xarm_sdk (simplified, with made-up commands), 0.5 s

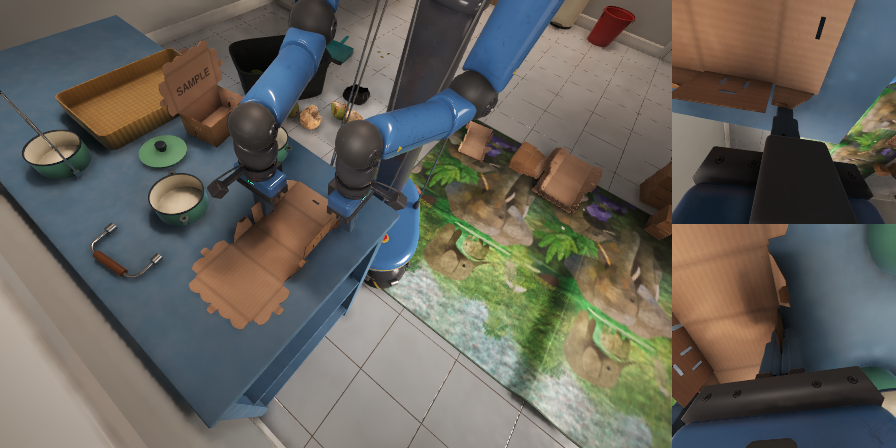R 536 -18 27, 0 0 -100, 7 -100 0, 5. L 449 146 37, 0 6 -100, -100 -7 0, 0. Base. Camera 769 309 593, -46 -27 -85, -64 76 10
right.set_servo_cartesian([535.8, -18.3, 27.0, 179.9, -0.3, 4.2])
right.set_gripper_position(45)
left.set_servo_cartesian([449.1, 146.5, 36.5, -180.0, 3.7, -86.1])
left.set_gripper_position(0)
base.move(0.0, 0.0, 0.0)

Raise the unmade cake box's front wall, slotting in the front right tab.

right.set_servo_cartesian([535.7, -18.3, 27.0, 179.9, -0.3, 4.2])
right.set_gripper_position(0)
left.set_servo_cartesian([448.4, 161.4, 38.9, -179.9, 3.8, -86.1])
left.set_gripper_position(474)
base.move(-0.2, 0.2, 0.0)
